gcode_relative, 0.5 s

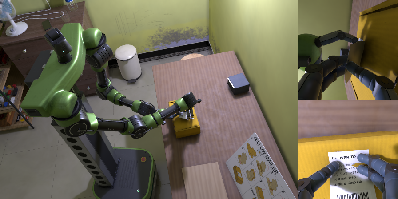R 556 193 859, 1 0 -100, 30 -96 0, 32, tips 0 -25 145, 12 25 146, -12 23 146. L 492 170 891, 92 31 -22, -21 -7 -98, 0, tips 0 5 143, 12 -7 147, -12 -9 147. Base. Camera 689 -867 2339, -21 61 -77, 98 14 -16

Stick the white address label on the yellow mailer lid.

T1 G91 G1 X0.0 Y0.0 Z0.0 A0.0 B0.0 C0.0 S36.2
T1 M100 (thumb) 0.0 -0.8 1.0
T1 M100 (middle) 0.0 1.1 0.5
T2 G91 G1 X0.0 Y0.0 Z0.0 A0.0 B0.0 C0.0 S4.3
T2 M100 (thumb) 0.0 -0.8 -0.1
T2 M100 (index) 0.0 -6.1 -1.3
T2 M100 (middle) 0.0 -6.2 -1.3
